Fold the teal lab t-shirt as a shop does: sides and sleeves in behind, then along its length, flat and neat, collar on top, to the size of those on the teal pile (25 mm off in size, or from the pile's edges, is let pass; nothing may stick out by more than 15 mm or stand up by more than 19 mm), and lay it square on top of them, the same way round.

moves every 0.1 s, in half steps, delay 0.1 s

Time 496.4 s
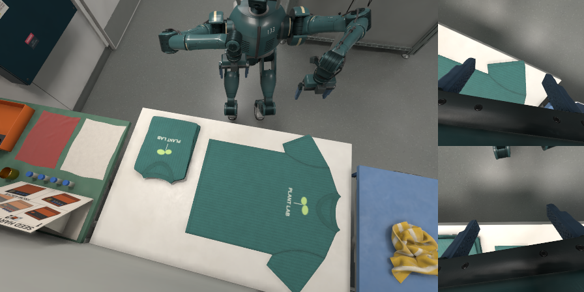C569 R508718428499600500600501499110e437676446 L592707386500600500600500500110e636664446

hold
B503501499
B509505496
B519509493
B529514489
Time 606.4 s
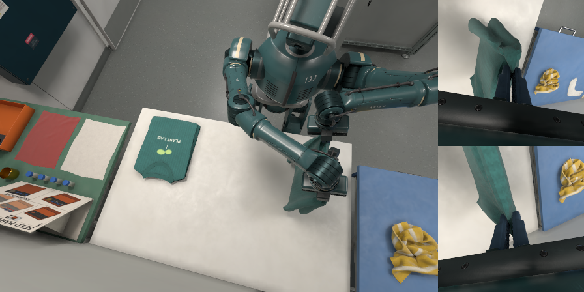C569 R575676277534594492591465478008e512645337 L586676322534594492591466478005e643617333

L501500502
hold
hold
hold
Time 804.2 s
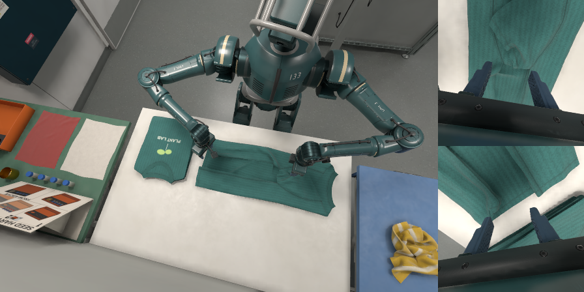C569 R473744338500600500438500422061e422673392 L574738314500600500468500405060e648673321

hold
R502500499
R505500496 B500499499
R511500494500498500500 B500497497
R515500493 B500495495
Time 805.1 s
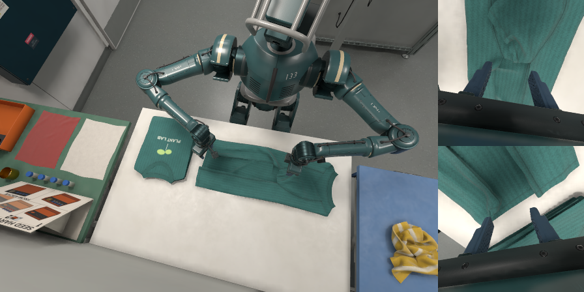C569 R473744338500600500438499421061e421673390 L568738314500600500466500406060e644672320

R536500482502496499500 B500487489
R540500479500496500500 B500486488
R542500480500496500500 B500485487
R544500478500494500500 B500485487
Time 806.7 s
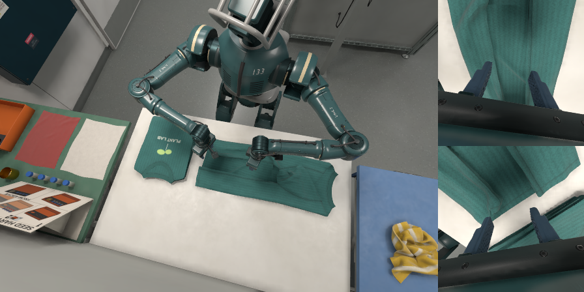C569 R473744338500600500438500422061e413675381 L529738321500600500452500412060e604673315

R527500486499496498500 B500491492
R523500487 B500492493
R521500491500498500500 B500493494
R515500493 B500495495
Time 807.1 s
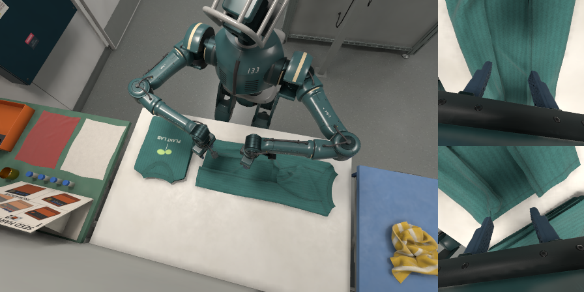C569 R473744338500600500438500422061e413676381 L523738323500600500450500413060e598673315

R509500495500498500500 B500497497
hold
hold
hold
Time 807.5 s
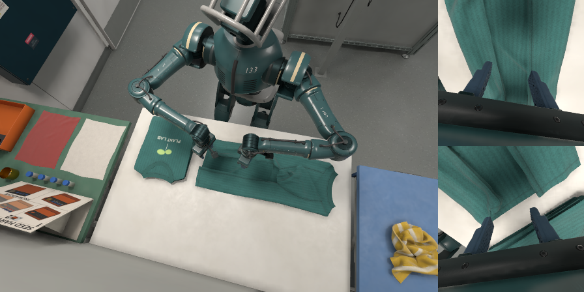C569 R473744338500600500438500422061e413676381 L521738323500600500449500414060e595673315

R502502509498492501476 L495500497503506500478
R501504517496482501500 L487500493506512501500
R502504522496478501500 L483500491506514501500e484492492
R500504523496476501500 L483502491506514501500e484494495
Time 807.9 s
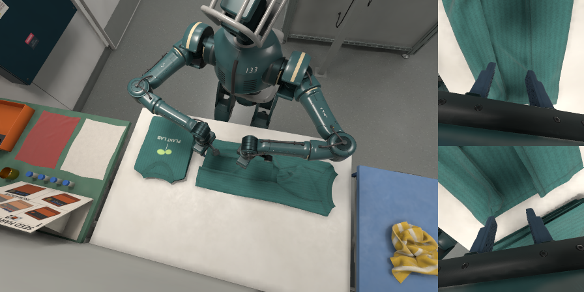C569 R473744340500600498445498417044e412676381 L519738322500600503445502417045e595673314

R501506524496474501500 L481502492507516502500
R501508527496472501500 L479504493508518501500
R503506526494470502500 L478502492508520501500
R503506526494468502500 L478504494508520501500
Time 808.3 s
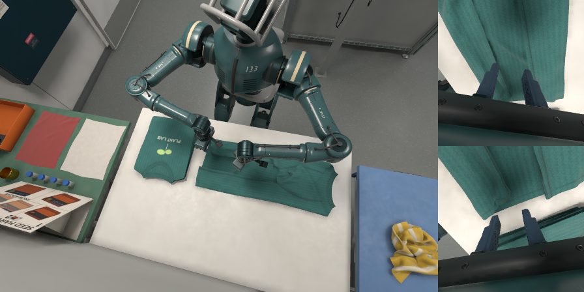C569 R473745346500600495462495408037e410675384 L515738321500600508435506424038e591673313

R503506526494468502500 L478504494507520502500
R501506524494468502500 L475506497507520502500
R501508524494466502500 L473506498508522501500
R503508523494464502500 L473506501511522501500
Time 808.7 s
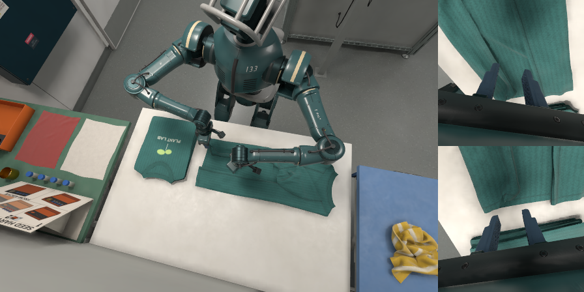C569 R474747352500599489488489401037e407675387 L510739320501599515423510437038e584675312

R502510519494464502500 L473506501510522503500
R502510516494464502500 L474508503510524503500
R503510513494464502500 L472508504508524501500
R503510513495464504500e495492504 L471510505510524500500
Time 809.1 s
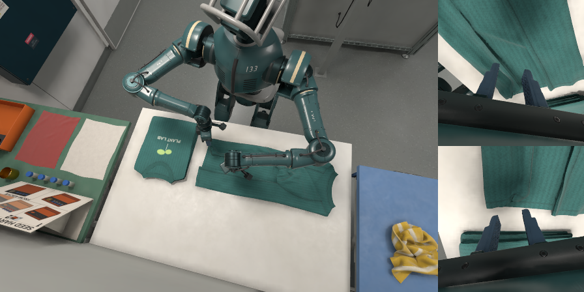C569 R474749355502599486512485402037e406676388 L505741320502598521414513450038e579677311

R501510512497462505500 L471510505510522503500
R501510512497462505500 L471510505510522503500
R503512510497462505500 L471508505510524503500
R502512509497464505500 L468508507510524503500
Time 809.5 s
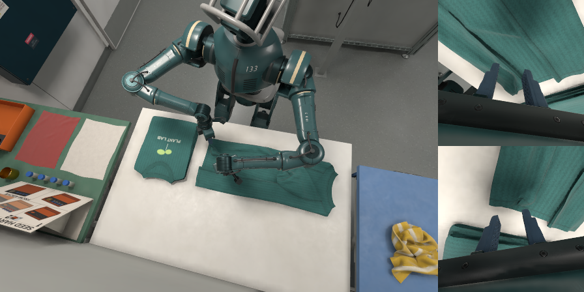C569 R475751357503599483538483409037e405675389 L498743321506596528407515466038e571679311

R502512509497462505500 L469510509509524505500
R502512509495464504500 L470514513509522505500
R501512507495464504500 L471514518511522507500e468512505
R501512507498464504500 L470514521509522508500e471510505
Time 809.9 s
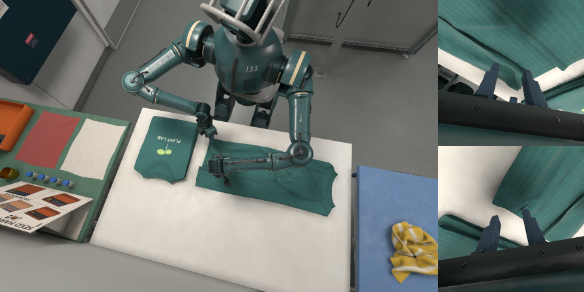C569 R475753359504598481562483423037e405675389 L492745324508594534402514484038e563682311

R502512506497466505500 L473514524508520507500e471510505
R502512506497466505500 L474516525508520507500
R502512506498468504500 L474516525508520507500
R501512504498468504500 L474516528508518507500
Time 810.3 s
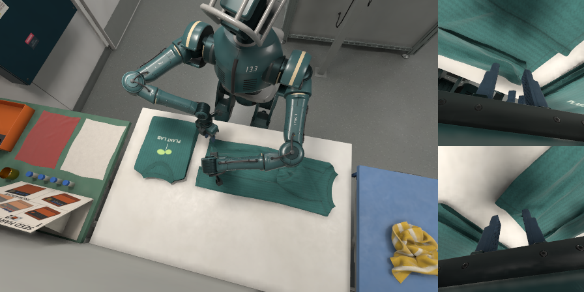C569 R476756361506598480580484442037e405674389 L486748329508592538400509500038e557685312

R500512503497470502500 L475516530509518505500
R500510503497472502500e502492499 L477516528508516507500
R501510502497472502500 L477514528508516507500
R500510500498474504500 L478514527507516505500
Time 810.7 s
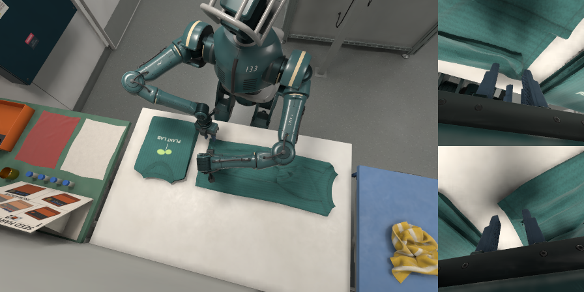C569 R476759361509598480592484464037e406673389 L480752336509590543401503515038e549689315

R500510500498476504500 L480514526507514505500
R500508500497480502500 L483512524505512503500
R500504500498488501500 L491508515
R500502500 L497502505501502502500
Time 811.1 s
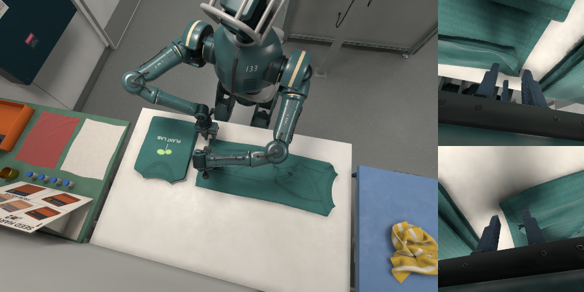C569 R476760361509597480596486477037e406673388 L477754340511588546403500523038e545692317

hold
hold
R500506500 L500502500500500500504
R500514500
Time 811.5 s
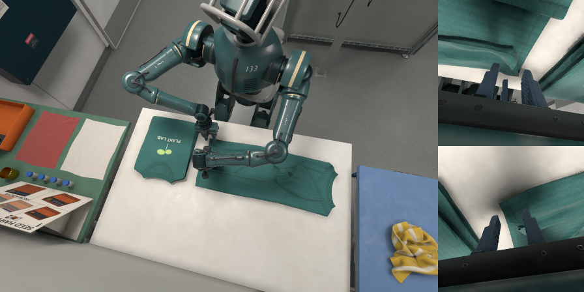C569 R476761361509598480596486477037e406673388 L477754340511588546403500523038e545692317

R499520498 L500504500
R498522497 L500504503
R499522498 L500504503
R499522498 L500504503
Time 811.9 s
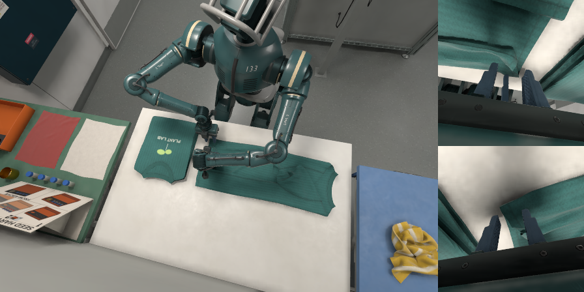C569 R476765361509598480596486477037e406675388 L477755341511588546403500523042e545692317

R499520498 L500504503
R500518500500500500494 L500506503
R502510499 L500506503
R503504498500500500492 L500506503
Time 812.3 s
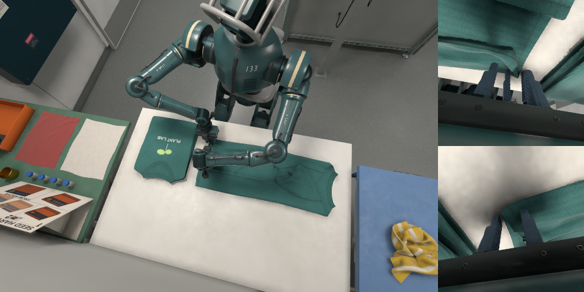C569 R476769361509598480596486477031e407678387 L477756341511588546403500523042e545693317

R508502497 L500504503
R509500498500500500492 L501504504
R509502498 L501506504
R506502498500500500494 L500506503
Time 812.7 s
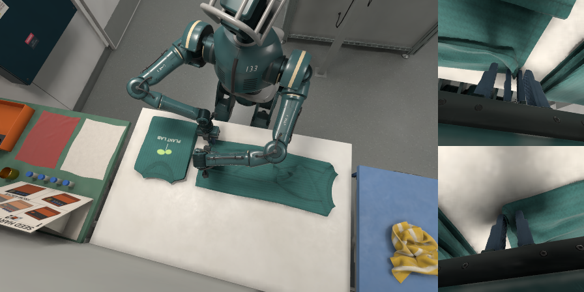C569 R477769360509598480596486477016e408679386 L477757342511588546403500523042e545693318

R506502498 L498504501
R507502499500500500496 L500504503
R507502499 L500506503
R507504499 L500506503
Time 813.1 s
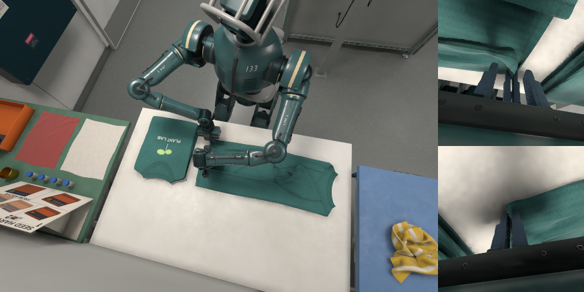C569 R479769360509598480596486477006e409679385 L477758343511588546403500523042e545694318

L500504503
L500502503
L500502503
L500504503
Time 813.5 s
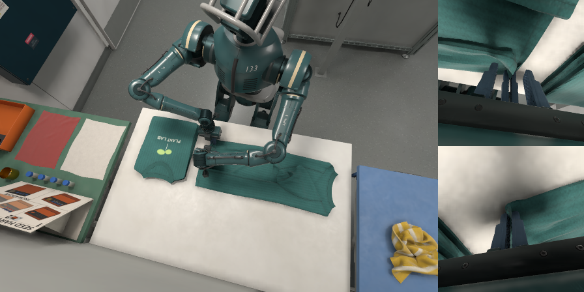C569 R479769360509598480596486477006e409680385 L477759343511588546403500523042e545695318

hold
hold
hold
L500506500
L501514502
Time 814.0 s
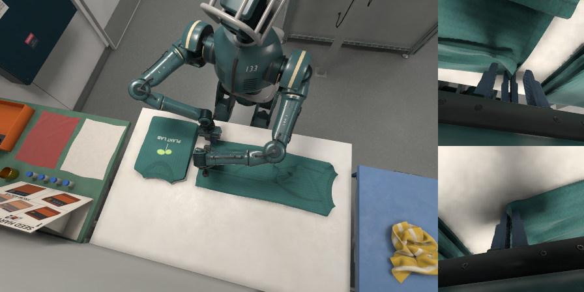C569 R479769360509598480596486477006e409680385 L477759344511588546403500523042e544695318

L502520503
L502522503
L500522503
L500522503e497504502
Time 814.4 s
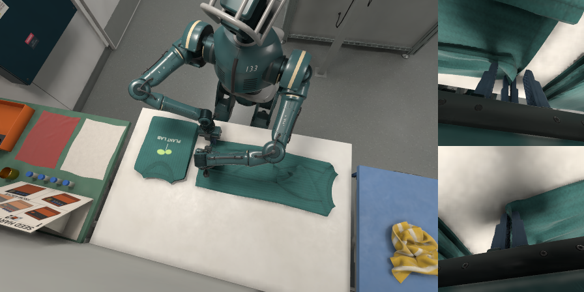C569 R479769360509598480596486477006e409680385 L477764344511588546403500523042e544697319

L501520502
L501516502500500500493
L501510502
L503504500500500500490
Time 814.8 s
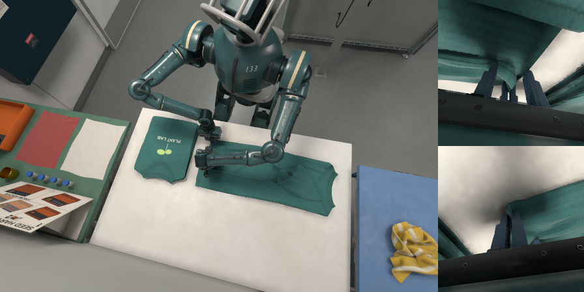C569 R479769360509598480596486477006e409680385 L477767345511588546403500523037e544698320

L503500498500500500490
L502500499500500500490
L502500499500500500495
L503500500500500500490
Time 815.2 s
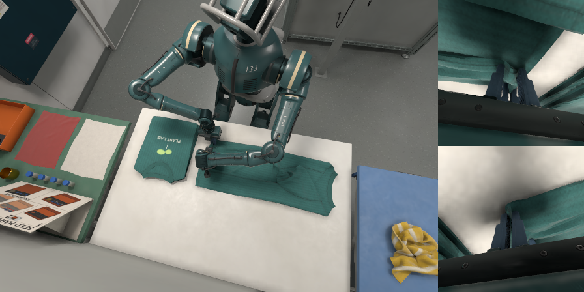C569 R479769360509598480596486477006e409680385 L478768345511588546403500523020e544698320

hold
L502500499500500500496
L502500499
L503500500500500500495
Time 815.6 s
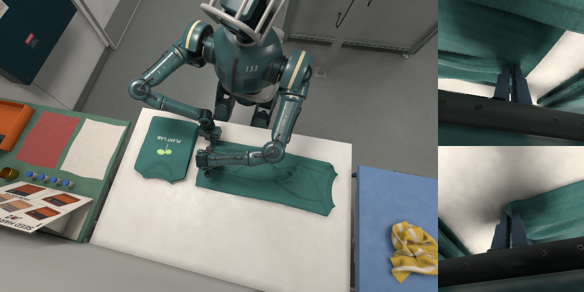C569 R479769360509598480596486477006e409680385 L478768345511588546403500523007e545698319

hold
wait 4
L499500498
L498496497
L498490497
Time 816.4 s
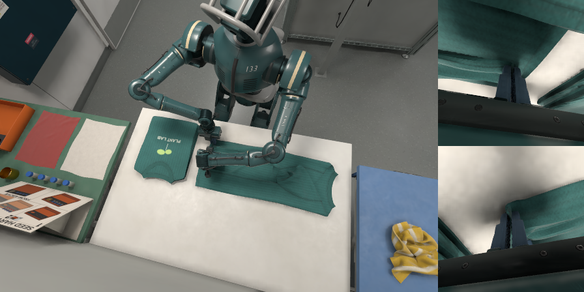C569 R479769360509598480596486477006e409680385 L478767344511588546403500523003e545698319

L498486494
L495486491
L494486489
L493488488
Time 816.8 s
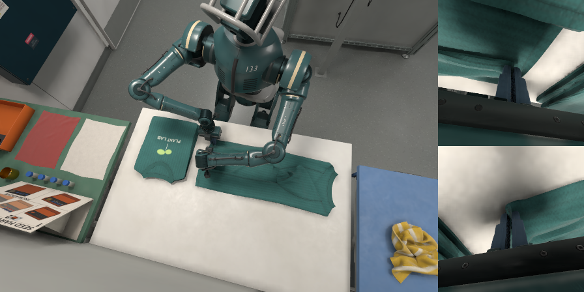C569 R479769360509598480596486477006e409680385 L478765343511588546403500523003e545697319

L493490488
L494492489
L497494492
L498496494
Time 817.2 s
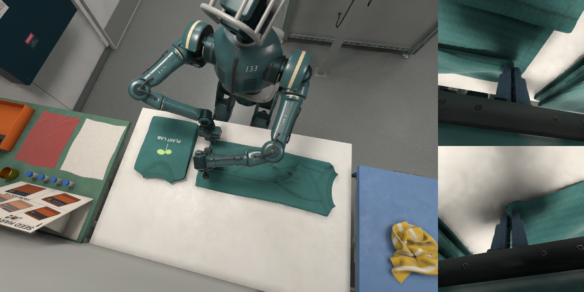C569 R479769359509597480596486477005e409680385 L477763341511588546403500524003e544696319

hold
hold
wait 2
L494498499500500500512
L488498501500500500526
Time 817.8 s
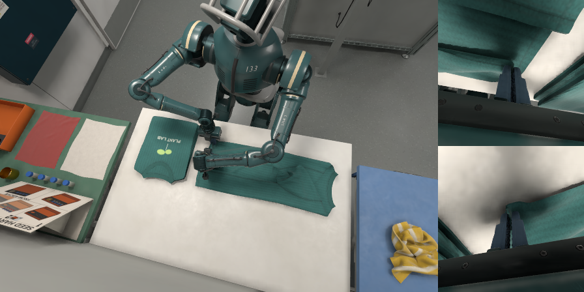C569 R479769359509597479596486477005e409680385 L476763341511588546403500523003e543696319

L484498502
L484496502498500501540
R500504503500500500495 L484494502
L483492501
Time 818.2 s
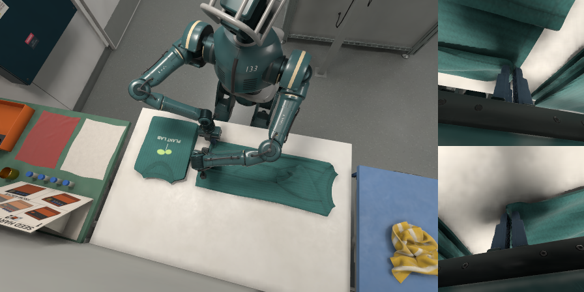C569 R479769359509597479596486477004e409680385 L473762342511588545403500523017e540696320

L488486497
L493476488500500500514
L494472479
L492476473497500500500
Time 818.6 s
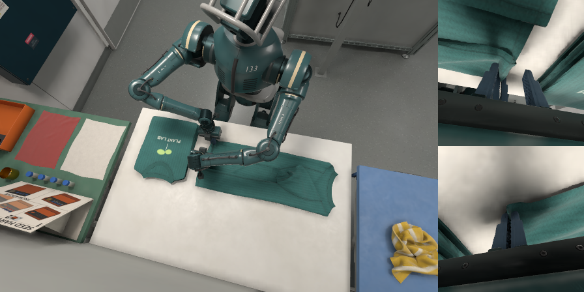C569 R479769360509597479596486477004e409680385 L471759340511588545403500524040e539695321

L491480469494500499500e486476498
L489484466492500499500
L486486460489500499500
L487490457489500499500
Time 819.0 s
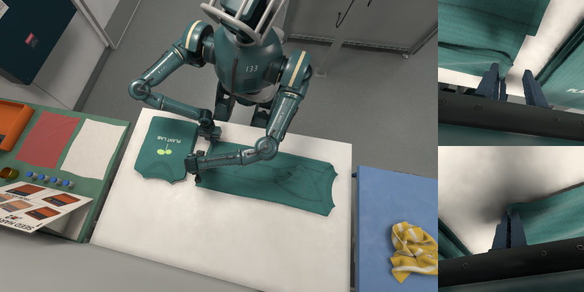C569 R479769360509597479596486477004e409680385 L469755334511590541403501524040e536690320

L486490453490500497500
L486494455492500499500
L485496458492500499500
L489498463492500499500
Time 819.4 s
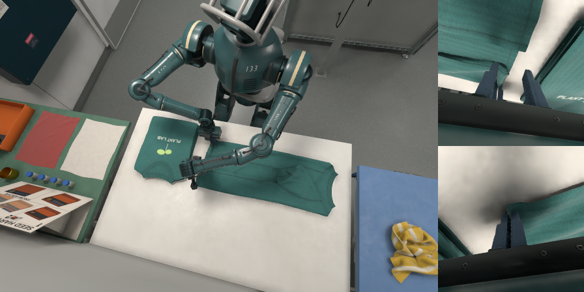C569 R479769360509597479596486477004e409680385 L466753324512593535403504523040e531688322

L493498478
hold
L499500498
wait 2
L496502488493500501496
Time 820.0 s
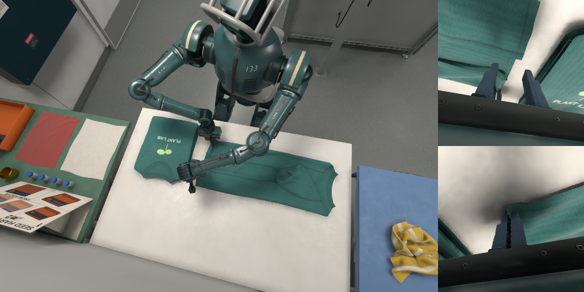C569 R479769360509597479596486477004e409680385 L465753320513594532403505523040e528687324

L492504476487500500500
L489508466482502499500
L487510464479502499500
L487514464479502499500
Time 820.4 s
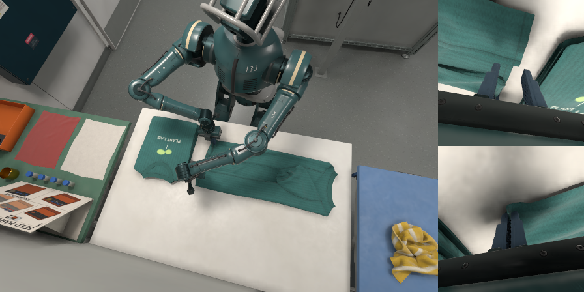C569 R479769360509597479596486477004e409680385 L463754316513596525403507523036e526686325

L490520465476502498500
L491526469477502500500
L491530472478502502500
L492536476480502500500
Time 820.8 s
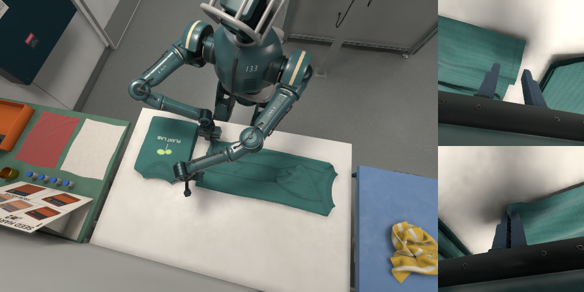C569 R479769360509597479596486477004e409680385 L461758308514599507403512523036e522687328

L492538481483502501500
L496526488
hold
hold
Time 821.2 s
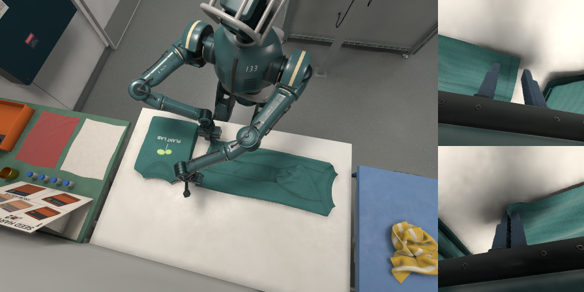C569 R479769360510597479596486477004e409680385 L459764305513599497404514523036e520689331

hold
L502506499
L500514497
L499520498
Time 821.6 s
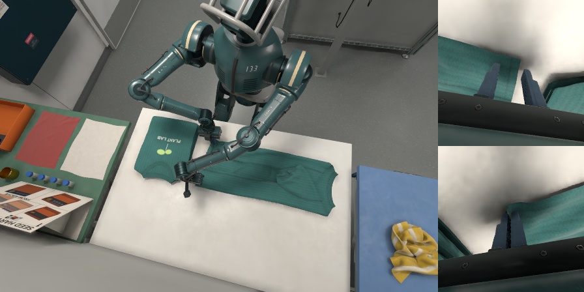C569 R479769360509597479596486477004e409680385 L460765304513599497404514523036e520689331

L499520498
L499518498
L499516498500500500494
L502510499
